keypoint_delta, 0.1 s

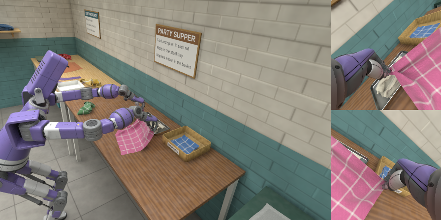R -34 783 1197, 16 98 6, 85 -17 50, 0, tips 12 41 125, 19 50 125, 4 53 127, -12 47 121. L -141 782 1458, 16 98 6, -96 17 -24, 0, tips 14 -49 123, 22 -54 127, 3 -47 126, -13 -47 121. Base. Camera 937, 3 46 89, 100 -7 0

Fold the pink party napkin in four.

R500500499497500499504499503t505525490i501485494m501490494r500501500 L500500500501499499501499499t504484492i497517493m501507496r500499500
